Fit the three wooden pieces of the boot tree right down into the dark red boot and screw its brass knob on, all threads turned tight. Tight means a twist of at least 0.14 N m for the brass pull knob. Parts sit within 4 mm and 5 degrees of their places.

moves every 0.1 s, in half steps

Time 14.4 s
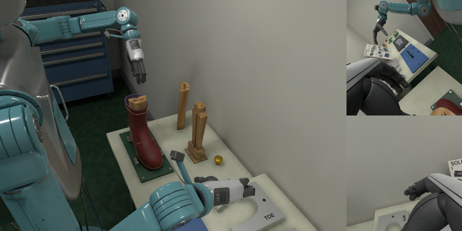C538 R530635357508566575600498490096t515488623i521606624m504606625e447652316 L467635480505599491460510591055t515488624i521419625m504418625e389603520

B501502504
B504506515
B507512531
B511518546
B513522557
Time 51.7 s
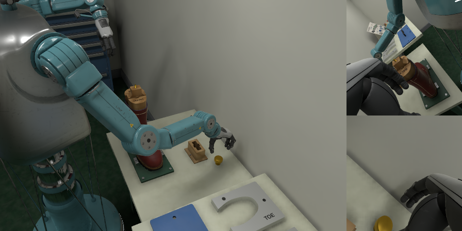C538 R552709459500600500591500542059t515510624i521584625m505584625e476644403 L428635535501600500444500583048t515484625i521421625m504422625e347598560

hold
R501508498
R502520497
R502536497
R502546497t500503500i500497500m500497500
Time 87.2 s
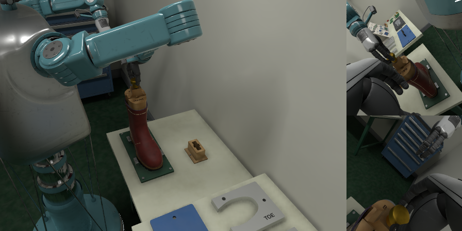C538 R463644490500600500458500591030t514524624i522569625m504568625e504560413 L428635535501600500444500583048t515484625i521421625m504422625e347599560

R498502499500568500500e521586478
R498500499500576500500t505517496e516586494 Le500496500
R501500498500592500500
R500500500500604500500t504514497i499490498m501495499
R498500499500582500500t501505499i500496499m500498499
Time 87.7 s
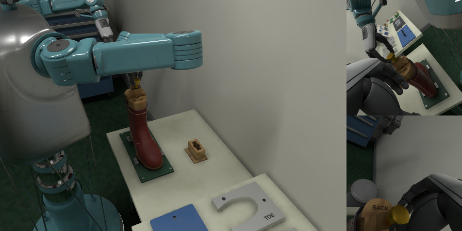C538 R463644490499600500530500595030t515524624i522569625m504568625e507577417 L428635535501600500444500583048t515484625i521421625m504422625e347598560

R498500499501544498500t499500500i500501500m500501500
R498502499498482499500t499499500m500501500
R498502499498428499500t500499500i500502500m500502500e508488436
R502502497500406500500t500498500i500502500m500502500
R502500497500406500500t500495500i500505500m500506500e500460452
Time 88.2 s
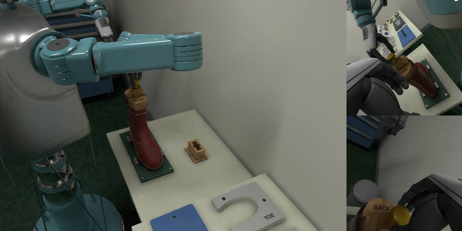C538 R463644489500600500508500600035t513522624i522572626m504571625e508576412 L428635535501600500444500583048t515484625i521421625m504422625e347598560

R500500500499416502500t501495500i500506500m500507500
R501498503501428503500i499505500m501507500
R501496503502438501500i499501500m500502500
R502498501501440498500t501499500e500506512
R499500502501434498500e506552509
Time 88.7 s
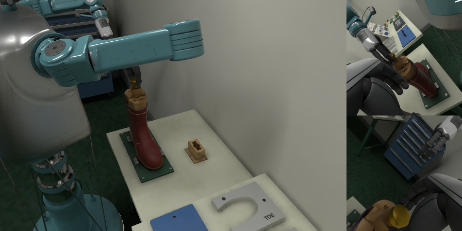C538 R463644490500600500447500585046t514517624i521577626m504578625e507569411 L428635535501600500444500583048t515484625i521421625m504422625e347598560

R500502500500426500500m500499500e507574514
R498502499499418502500
R498500499499408502500
R497498501502398501500
R499500502502394501500
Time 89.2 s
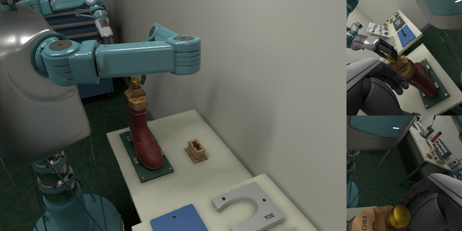C538 R463644490500600500403500524045t515517624i521577626m504577625e507583421 L428635535501600500444500583048t515484625i521421625m504422625e347598560

R500500500500392500500e473512595
R500500500501392498500
R498500499501394498500e463494588
R500502500499394497500e458484585
R502500501499394497500
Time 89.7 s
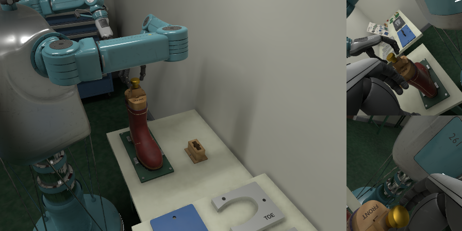C538 R463644490499600500425499434045t515517624i521577626m504577625e499583443 L428635535501600500444500583048t515484625i521421625m504422625e347598560

R500500500499394497500e460486560
R501500498501394498500t500504500i500496500m500496500e461476556
R500500500501394498500t500505500i500495500m500495500e462456547
R500500500500406500500i500494500m500495500e468458534
R500500500498444499500t500504500i500494500m500495500
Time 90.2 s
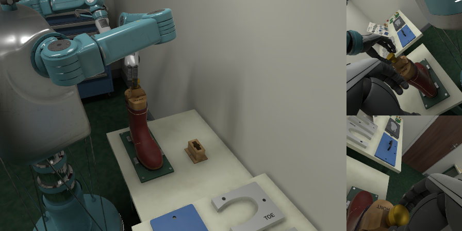C538 R463644490500600500509500400037t515521624i521572626m504573625e489576457 L428635535501600500444500583048t515484625i521421625m504422625e347598560

Rt500504500i500494500m500495500
Ri500499500m500495500
Rt500499500m500495500
Rt500502499i500496499m500499499
R500500500502534501500t501509498i500490498m500497498
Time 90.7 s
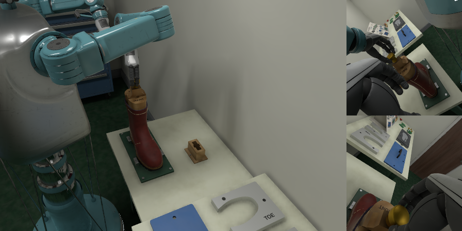C538 R463644490501600499517499401033t515521624i521571626m504568626e488575457 L428635535501600500444500583048t515484625i521421625m504422625e347598560

R500502500502578501500t502517497i500487497m501495498
R500500500500608500500t502514498i500489498m501496499e531512463
R500500500500616500500
R502500501500616500500t502515497i499489497m500496499e543506438
R502502501499616502500t503517495i499487496m500495498
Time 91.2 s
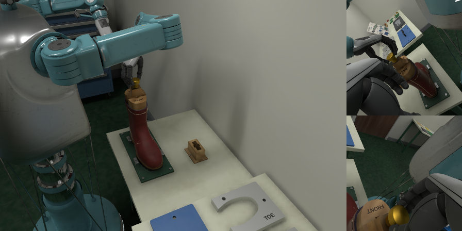C538 R463644490501600500435500424030t514523624i522569626m504567625e496578447 L428635535501600500444500583048t515484625i521421625m504422625e347598560

R503502499499616502500t503518495e544496414
R501500498502616501500
R501500498500616500500
R501500498500616500500t504518496e527482405
R501500498502610501500
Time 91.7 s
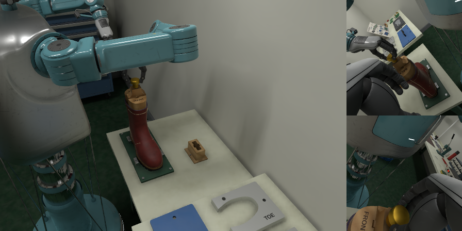C538 R463644490500600499400500508030t514523624i522569626m504567625e506576424 L428635535501600500444500583048t515484625i521421625m504422625e347598560

R501500498503604499500e508458429
R501500498500592500500
R499500497502570501500e491438477
R499500497502554501500
R499500497500546500500
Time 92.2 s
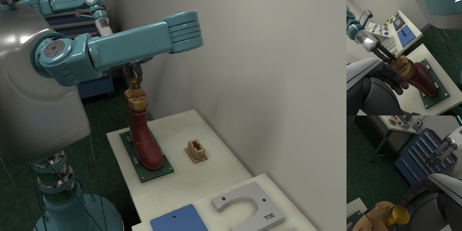C538 R463644490500600500440500580029t515524624i522569626m504567625e505563414 L428635535501600500444500583048t515484625i521421625m504422625e347598560

R498500496500544500500e491470499
R496502495497548501500e508522484
R497502498499562502500e523568469
R498502499500574500500e520590480 Le500496500
R499502497501584498500t506517495i498486496e512586503
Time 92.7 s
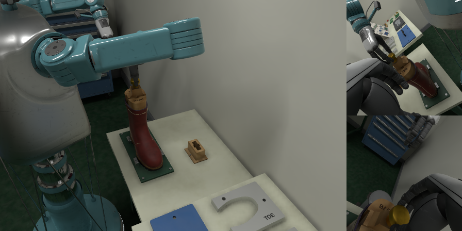C538 R463644490499600500486500599029t514524624i522569625m504568625e507570411 L428635535501600500444500583048t515484625i521421625m504422625e347598560

R499500497501600498500
R498500499500598500500t503510498i499491498m500496499
R498500499502568501500t499502500i501498500m500499500
R498500499501518498500t498499500i501500500m500501500
R498502499498458499500t499499500i501501500m500502500e505490467
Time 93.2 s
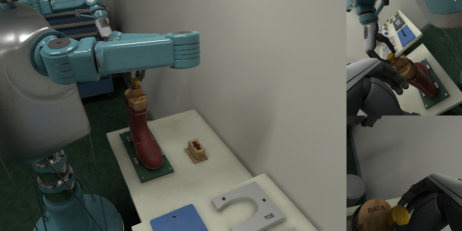C538 R463644490500600501546499589032t514522624i522570626m504568625e507579421 L428635535501600500444500583048t515484625i521421625m504422625e347597560

R498502499498416499500t500498500i500502500m500503500
R499502497500406500500t500498500i500503500m500502500e505474434
R499498497500410500500t500494500i499506500m500507500e498454463 Le498494499
R500498500502420501500t501496500i499506499m501507500
R501498503502432501500i499504499
